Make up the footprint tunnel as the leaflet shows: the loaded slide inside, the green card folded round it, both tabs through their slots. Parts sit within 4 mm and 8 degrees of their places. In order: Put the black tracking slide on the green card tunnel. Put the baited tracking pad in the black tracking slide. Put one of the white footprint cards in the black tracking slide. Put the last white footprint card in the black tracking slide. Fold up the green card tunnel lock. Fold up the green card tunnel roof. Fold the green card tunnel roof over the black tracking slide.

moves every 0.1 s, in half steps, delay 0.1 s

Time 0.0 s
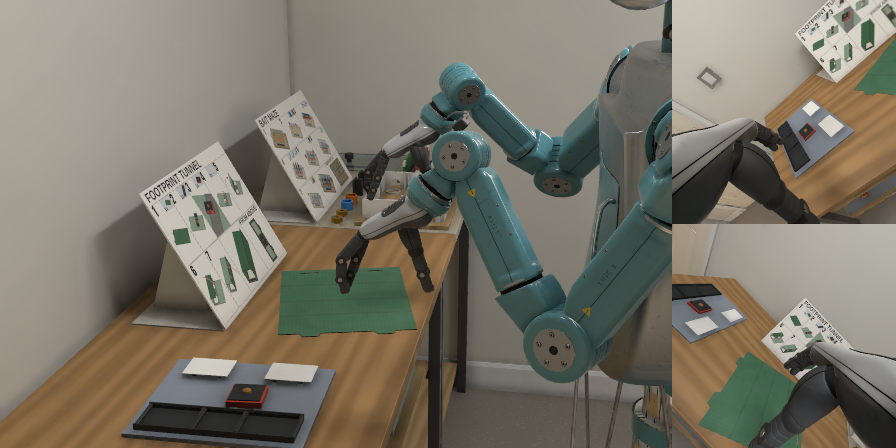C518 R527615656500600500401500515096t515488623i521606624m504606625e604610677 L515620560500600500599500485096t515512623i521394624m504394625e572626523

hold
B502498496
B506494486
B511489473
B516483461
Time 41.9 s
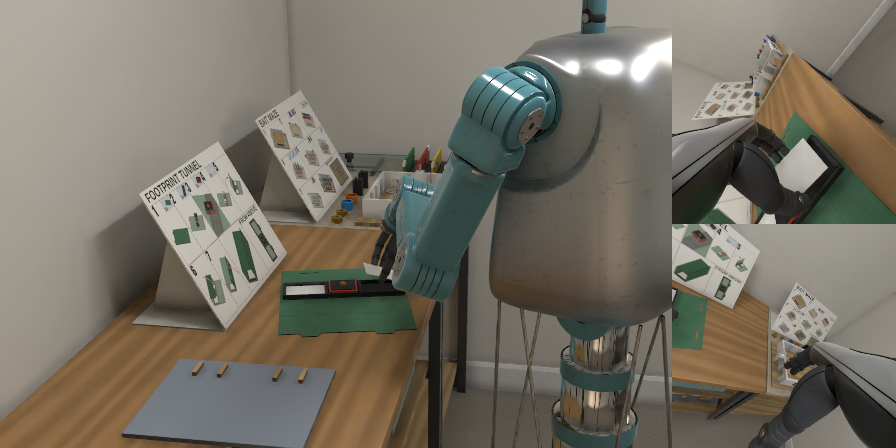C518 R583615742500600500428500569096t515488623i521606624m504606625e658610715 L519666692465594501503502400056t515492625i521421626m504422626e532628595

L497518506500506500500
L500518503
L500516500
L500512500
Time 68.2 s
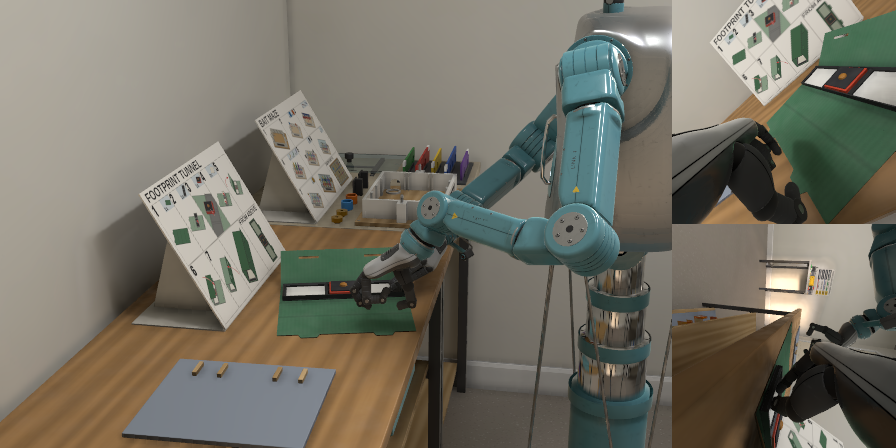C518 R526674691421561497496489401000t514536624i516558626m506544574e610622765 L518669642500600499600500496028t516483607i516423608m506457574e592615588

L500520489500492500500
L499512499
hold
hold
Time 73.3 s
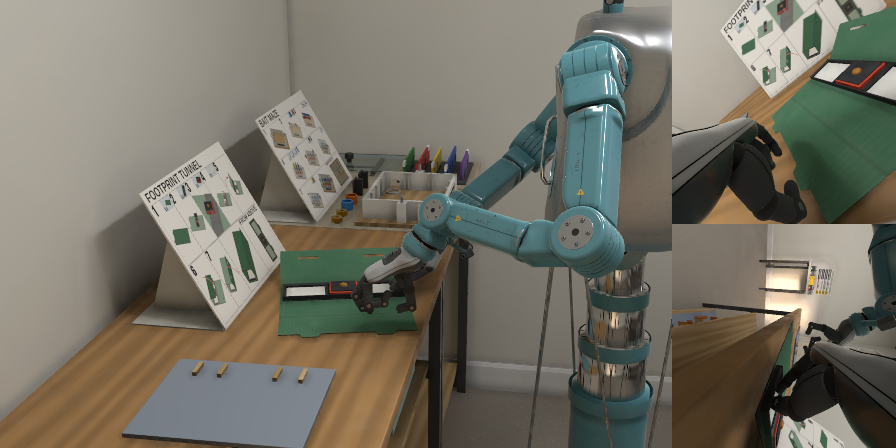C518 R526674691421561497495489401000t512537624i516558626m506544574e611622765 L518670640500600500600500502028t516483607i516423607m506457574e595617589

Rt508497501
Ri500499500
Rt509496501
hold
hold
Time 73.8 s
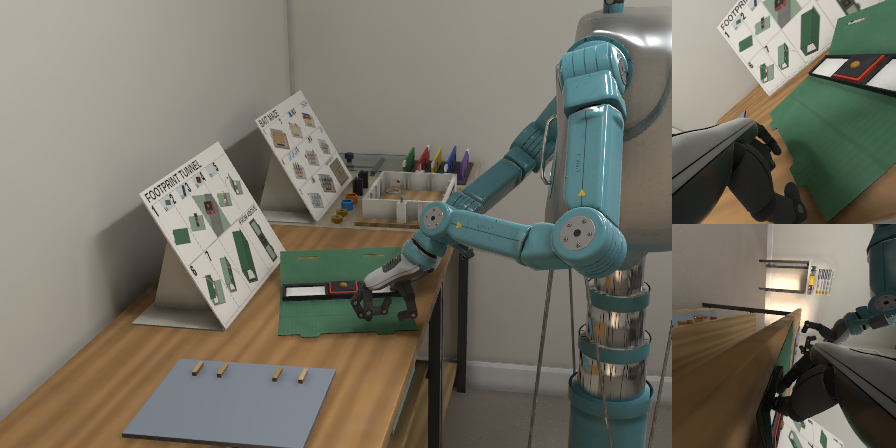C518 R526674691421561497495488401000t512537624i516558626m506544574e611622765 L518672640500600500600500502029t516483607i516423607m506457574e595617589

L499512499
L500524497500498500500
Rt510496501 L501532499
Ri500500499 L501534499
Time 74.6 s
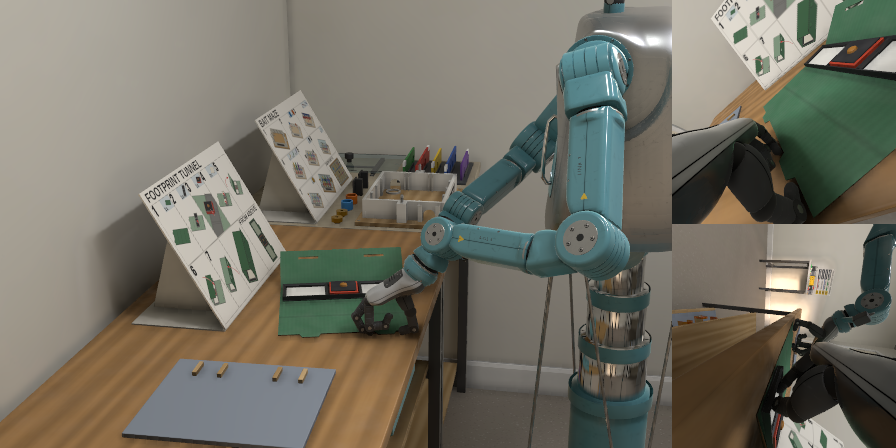C518 R526674691421561497495489401000t512537624i516558625m506544574e611622765 L518679639499600500600501503029t515483607i516423607m506457574e597619591

Rt504505499i501495499m500500498 Lt502489500i501511501
Rt504509497i502491497m500500497 Lt502488500i501512501
Rt503507498i501492498m500500497 Lt502491500i501510501
Rt503503500i501495499m500500497 L501510499t500501500i500501500
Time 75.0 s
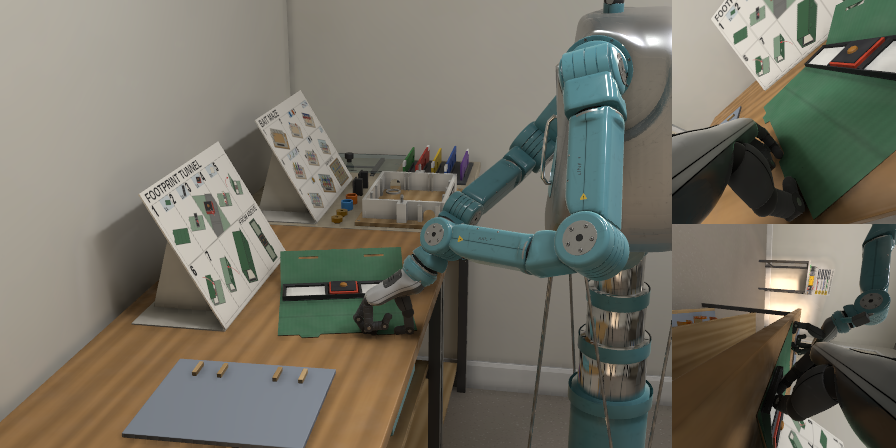C518 R526674691421561496495488401000t514542622i516557625m506544572e611622765 L518679639499600500600501503018t516476607i517431608m506457574e597619591

Rt502499501m500500497 Li500502498m500500499
Rt501497501i500498499m500500497 Lm500500497
Rt501496501m500500497 Lt500499499i500505499
Rt501495501i500499500m500500499 Lm500500497
Rm500500501
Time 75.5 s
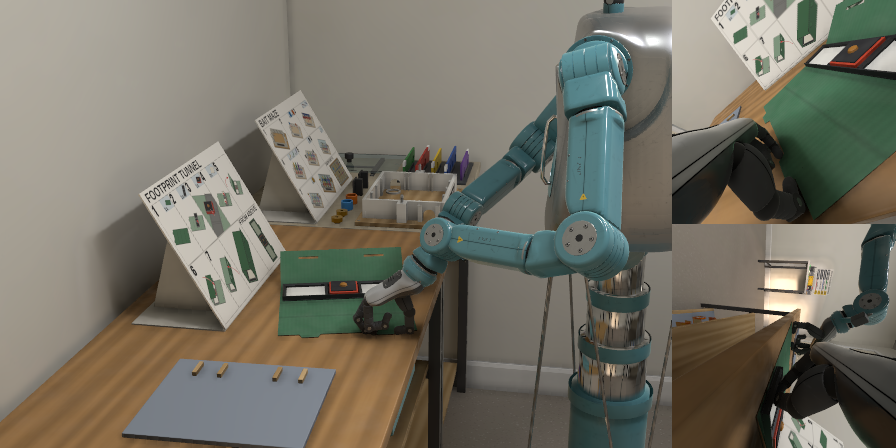C518 R526674691421561496495488401000t514542622i516556625m506544568e610622765 L518679639499600500600501503018t516477606i517432607m506457572e597619591

Rt502496501i500500501m500500502 Lm500500498
Rt502496501m500500503
Ri500501500
Rm500500502 L503506500
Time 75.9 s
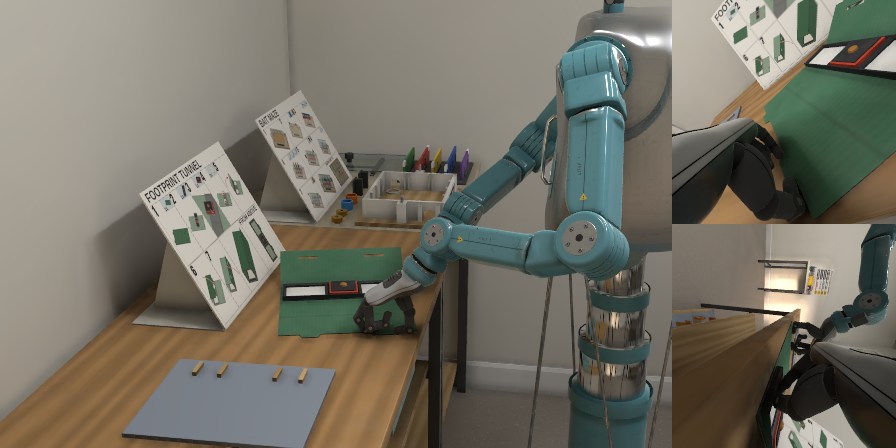C518 R526674691421561496495488401000t513540623i516556626m506544570e611622765 L518679639499600500600501503018t516477606i517432607m506457569e597619591

Rm500500502 L503500500
L503490500
L501476501
Rt502498501i500499500 L500466506
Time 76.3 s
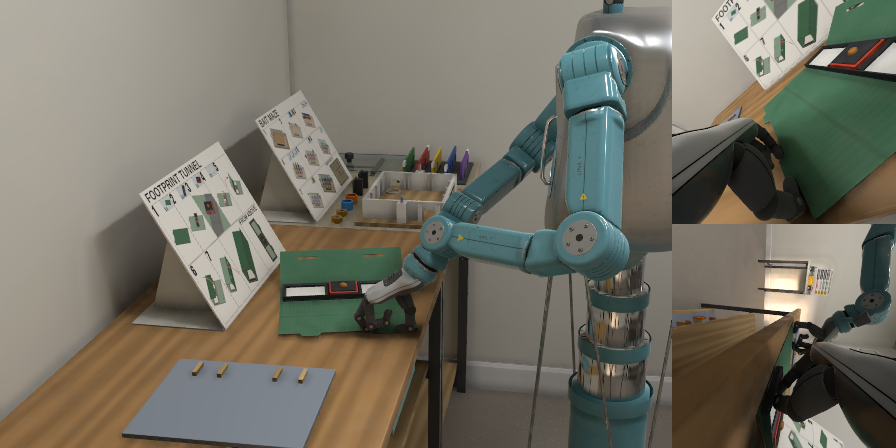C518 R526674691421561496495488401000t513540623i516557625m506544572e611622766 L518678639499600500600501503018t517477606i517432607m506457569e597619591

Rm500500499 L500462508
L501460513
L499456517
L499450523e477496499
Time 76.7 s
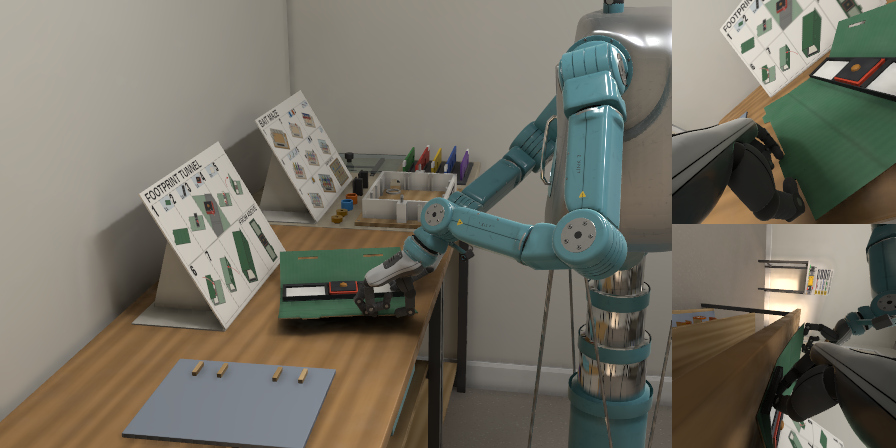C518 R526674691421561496495488401000t513539623i516556625m506544572e611622766 L518669641499600500600501503018t516477607i517432607m506457569e595618590

Rt502498501i500501500 L499446531e473498506
Rt502497501 L499446537e470504514
R500516506m500500501 L498446542
L498450548
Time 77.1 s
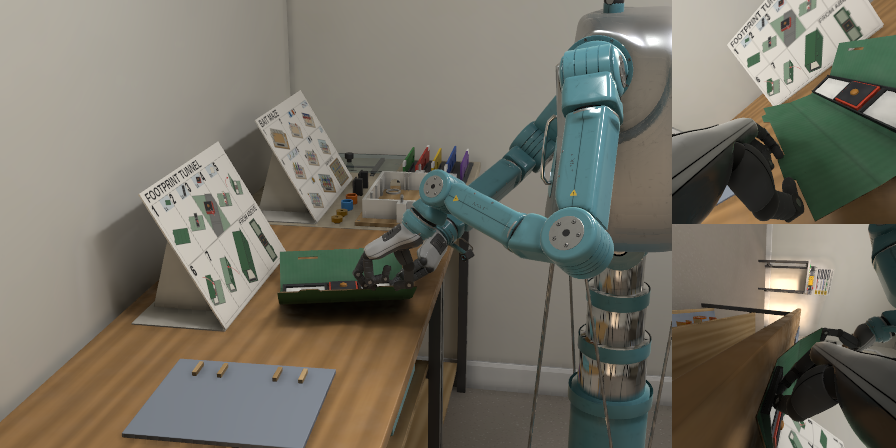C518 R526674691421561496495488401000t513540623i516556625m506544572e611622765 L518658646499600500600501503018t515477606i517432607m506457569e591618591

L498456557t502498499i501504499m500500499
Rt502498501 L498460559
Ri500499500 L499466564t502497499i501505499m500499498
Rm500500499 L499472566500500497500
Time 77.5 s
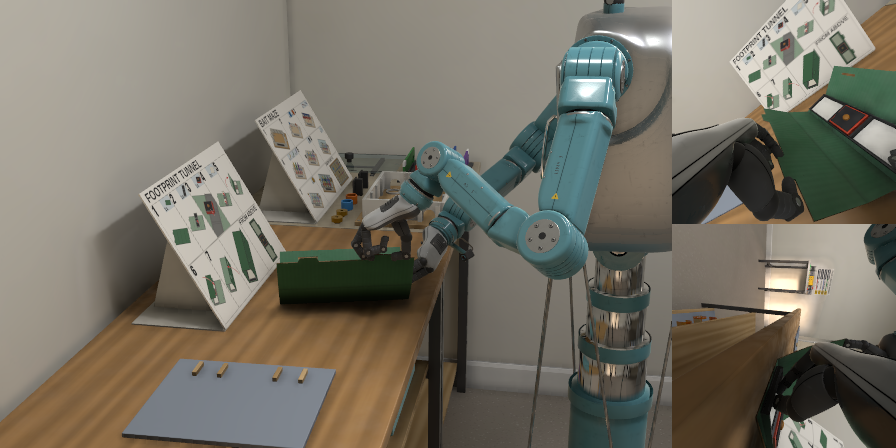C518 R526674691421561496495488401000t513539623i516556625m506544572e611622765 L517648657499600500600501503017t515476606i517432607m506457568e583621598

L498476568t502496499i501507498m500500497
Ri500501500 L498482568t501495499i501508498m500500497
L498484568t501495499i501506498m500500497
Rm500500501 L496490569t501495499i501505499m500499498
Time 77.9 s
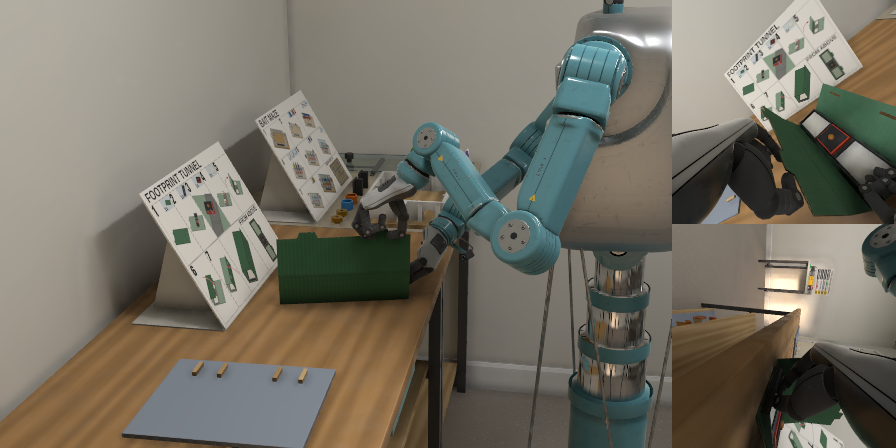C518 R526674691421561496495488401000t513540623i516557625m507544572e611622766 L517643671500600500600500503009t517472605i518439605m506456565e575625612

Rt502497501 L495498568t501496500i501504500
L495502559t500496500
Rt502498501i500499500 L497504544i500501500m500500499
Rm500500499 Li499499500
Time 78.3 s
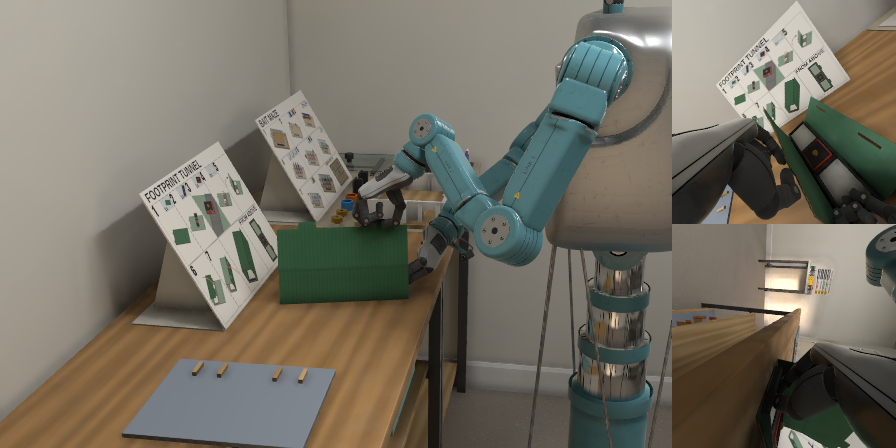C518 R526674691421561496495488401000t513540623i516557625m507544572e611622766 L517642685500600500600500503002t518466604i519443605m506455563e570627627

L499502493t500500501i499498501
L500502465t500502501i499497501m500500502e506496462
Rt502497501 L501504442m500501503
L501504431t500502501i499498501m500501504
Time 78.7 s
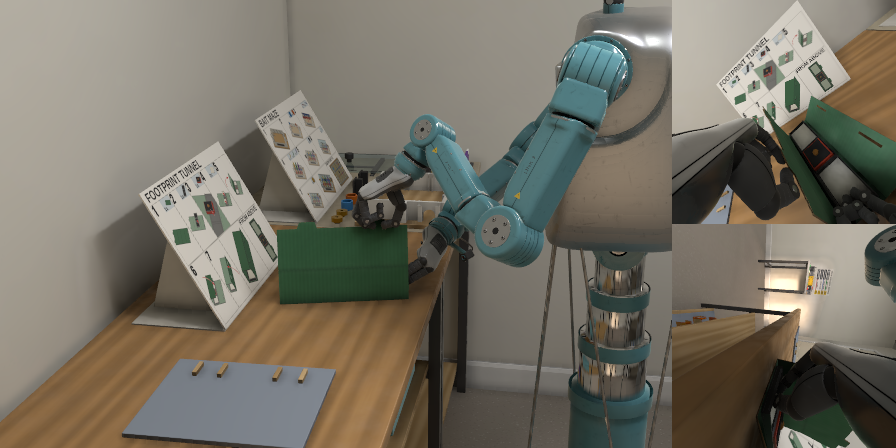C518 R526674691421561496495488401000t513540623i516557625m507544572e611622766 L517642681500600500600500503003t518466605i518441606m506455564e570626624

Ri500501500m500500501 L501502428t500502501i500498501m500501504
L499500438t500504504i499496504m500500504
L499496452t500516516i497484516m500500504
Rt502497501 L500494465t500531519i497465518m500500505
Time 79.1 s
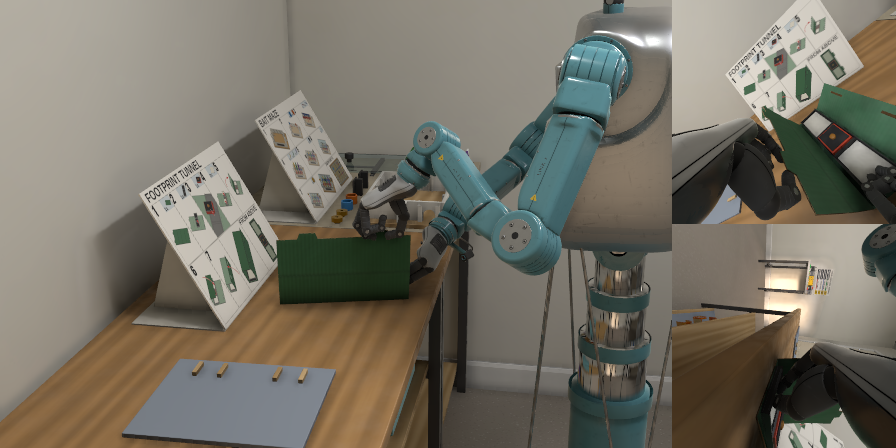C518 R526674691421561496495488401000t513540623i516557625m507544572e611622766 L518643667500600500600500503008t517470608i518437610m506456569e575624611

L500494470500502500500t496533513i499463511m500500505
Ri500499500 L497494476500508503500t499530502i500476501
L496496484503520506500t499516498i501491498
L497498491505532509500t500507498
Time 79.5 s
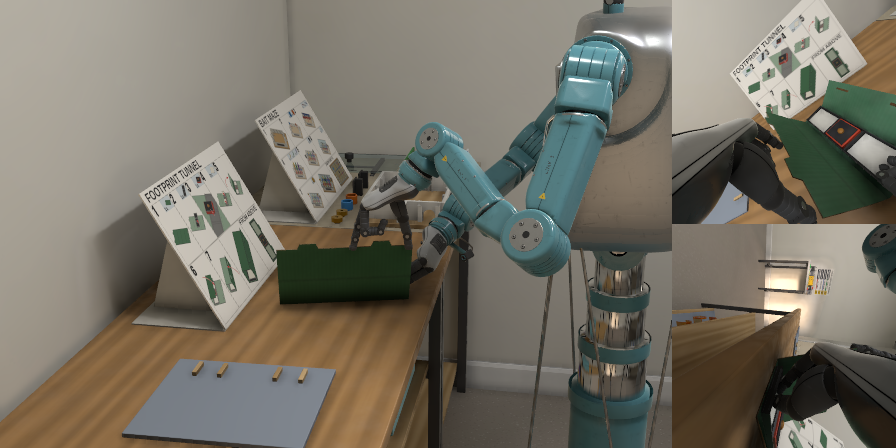C518 R526674691421561496495488401000t513540623i516557625m507544572e611622766 L517641661499600501600501498065t515507624i515398625m506456574e578622604

L497498494505536509500t499501500
L496498493507536507500
Ri500501500 L496498493508536509500e518458443
L496498493507536510500
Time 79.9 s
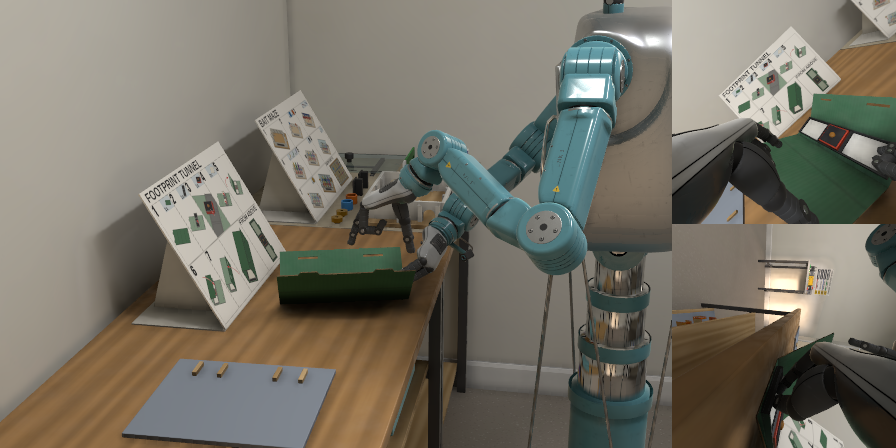C518 R526674691421561496495488401000t513540623i516557625m507544572e611622766 L517640660493600506596508472069t515511623i516397624m506456574e581617593

L496498493507536510500
Ri500500501 L495500494508536509500
Rt502498501i500499500 L495500494508536509500
Ri500498500m500500499 L497500494505538509500
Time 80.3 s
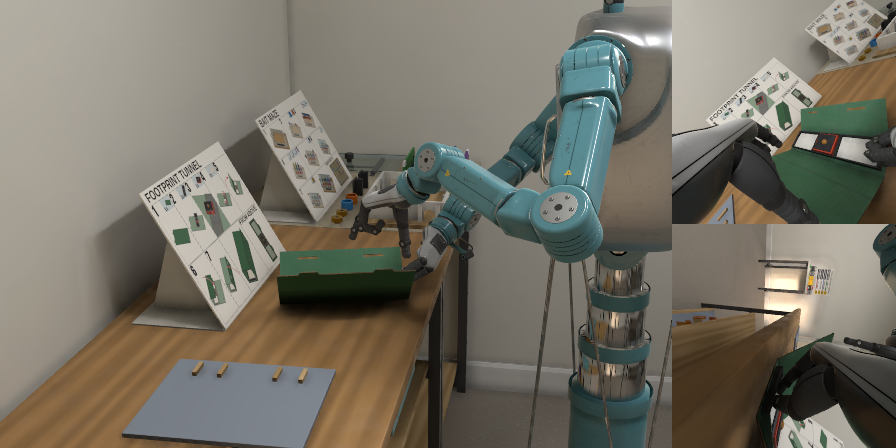C518 R526674691421561496495488401000t513539623i516557625m507544572e611622765 L516640659489598514584517448069t515510624i516397624m506456574e584607582

Ri500499500 L497498494505538509500
L495498494508536509500
Ri500501500 L495500494508536509500
Rt503498501 L496500496507538510500
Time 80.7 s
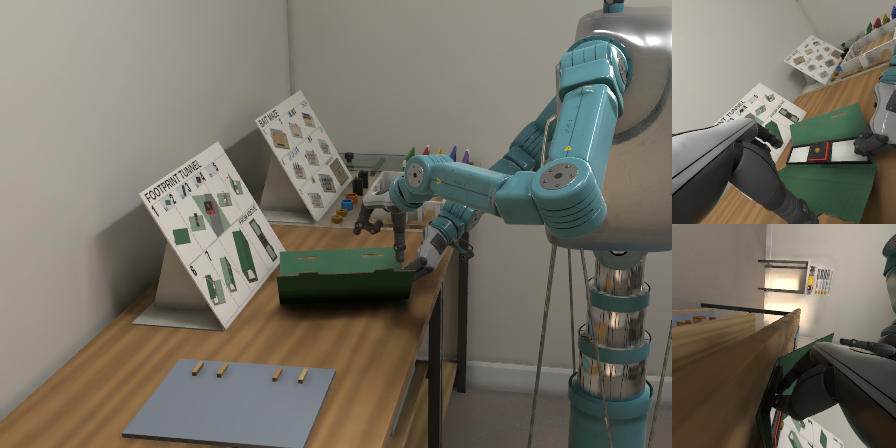C518 R526674691421561496495488401000t513539624i516556625m507544572e611622765 L516639658487597522563526426069t515510624i516397624m506456574e580590573

Rm500500501 L495498494505536509500e464428487
L492500491505532509500e485476498
Rt502497501 L493504493507532507500e504520504
L497506497505526506500e511540509
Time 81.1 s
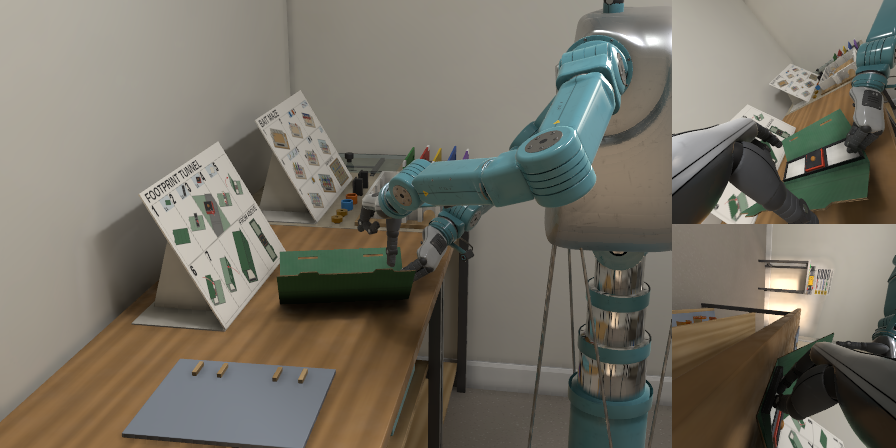C518 R526674691421561496495488401000t513540624i516557625m507544572e611622765 L515639657486595528543531416069t515510624i516397624m506456574e576581571

L499510501503514503500
L500514500
hold
hold
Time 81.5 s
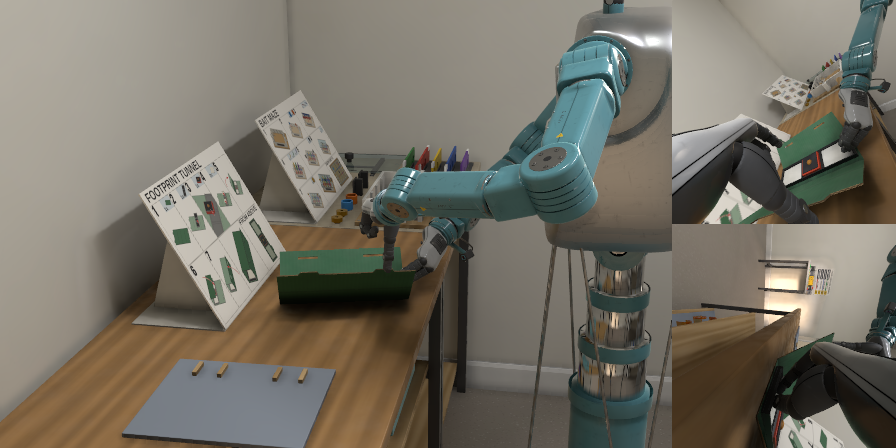C518 R526674691421561496495488401000t513540624i516557625m507544573e611622766 L514641656487594531535534413069t515510624i516397624m506456574e578588573

hold
hold
Rm500500501 L499502501
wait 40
L499510501
L498522504
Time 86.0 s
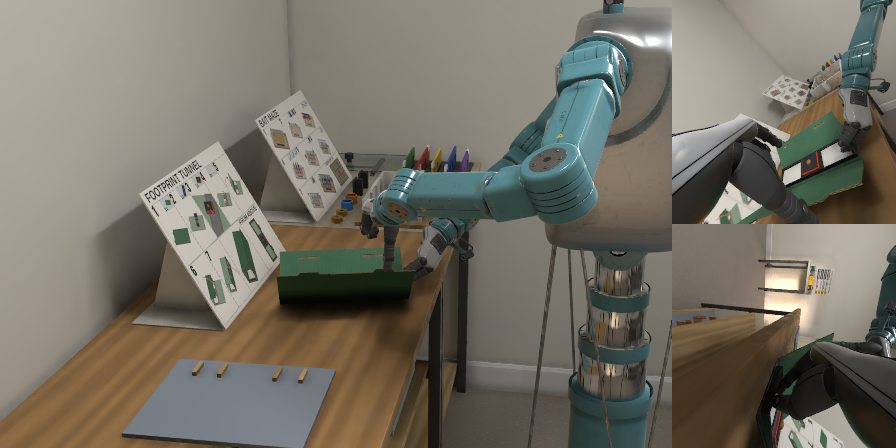C518 R526674691421561496495488401000t513540624i516557625m507544573e611622766 L515641657487594531535534413069t515510624i516397624m506456574e578588573

L498534507
L498542510500498500500
L498534518
L498522527
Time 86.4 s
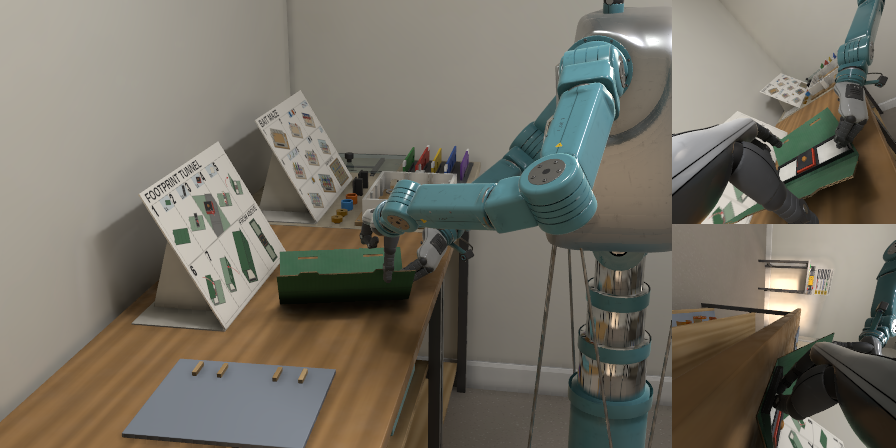C518 R526674691421561496495488401000t513540624i516557625m507544573e611622766 L515647658487594532535534413069t515510624i516397624m506456574e578594575

L496504537501500501500
L497490544504500502500
L498478548504500502500
L498470551506500503500
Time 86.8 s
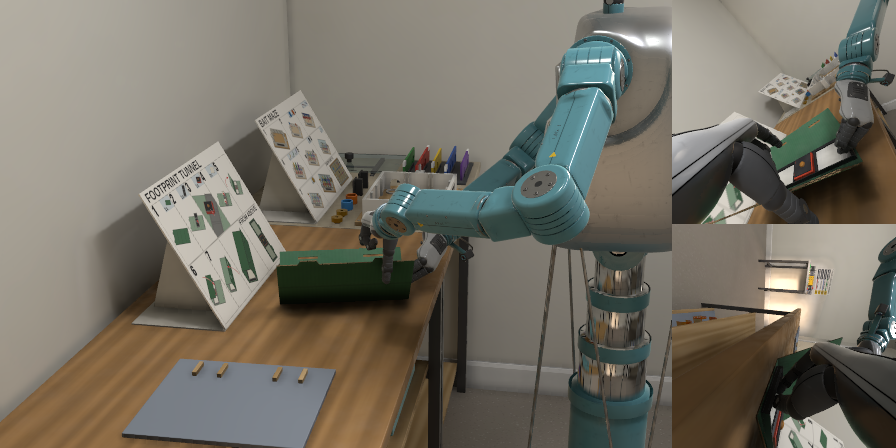C518 R526674691421561496495488401000t513540624i516557625m507544573e611622766 L514648667487593533535536414069t515510624i516397624m506456574e575599580

L497468552507500502500t501499500
L497470552
L497478558499500499500
L495488562490500495500
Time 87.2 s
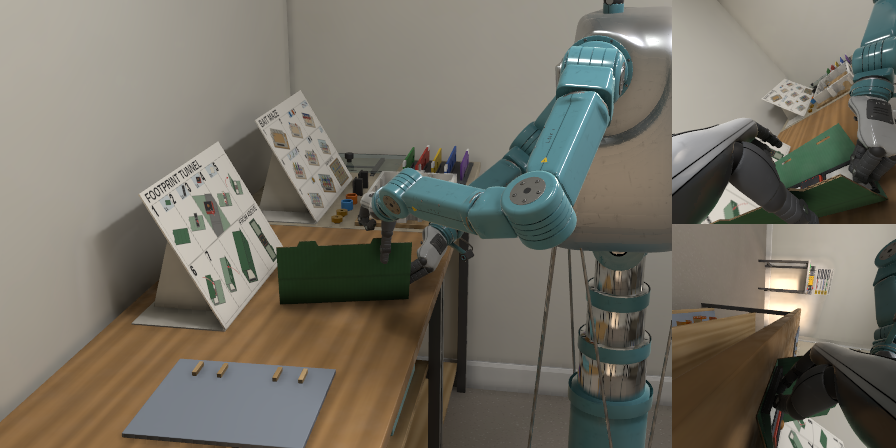C518 R526674691421561496495488401000t513540624i516557625m507544573e611622765 L514642677486592536535539415068t515510624i516397624m506456574e573602583

L494496563483500494500
L494502563480500494500
L494512563479500492500
L492520562476500489500t500499500
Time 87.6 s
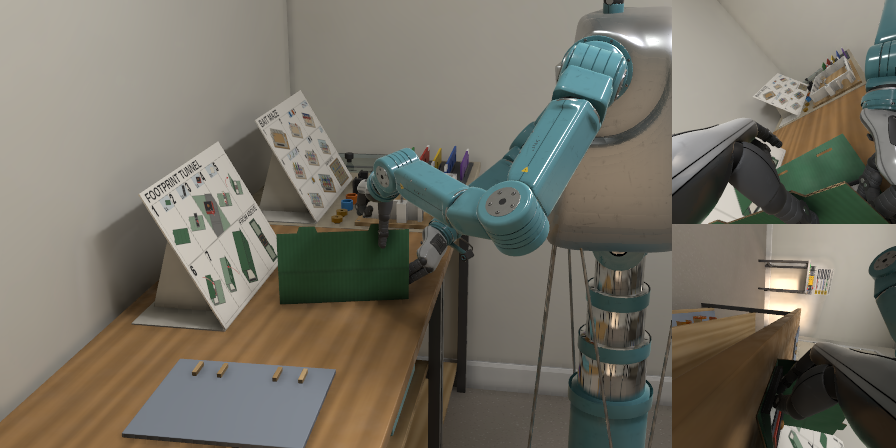C518 R526674691421561496495488401000t513540624i516557625m507544573e611622765 L513641690489596526536528411069t516510623i516397624m506456574e565609596

L494526558472500488500
L495532554469500488500
L494540549469500488500t501496500
L494546546468500486500t501495501
